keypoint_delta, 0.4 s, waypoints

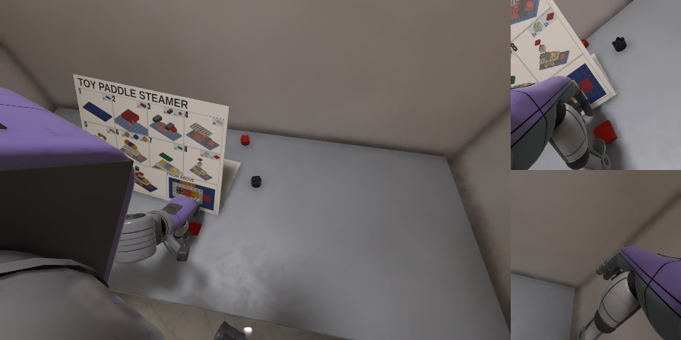R 381 15 204, 0 100 0, 50 0 87, 96, tips 15 -12 123, 21 106 124, 4 106 125, -13 107 122. L -166 589 235, 0 100 0, -25 0 -97, 24, tips 16 -20 107, 16 -74 108, 7 -43 74, -10 -41 66. Base. Head 30 55. Camera 614, 0 82 57, 100 0 0

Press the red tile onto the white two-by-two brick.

R500500500 L500527500502499507498499493t501496500i501508500m500500500r500500499 B500500500
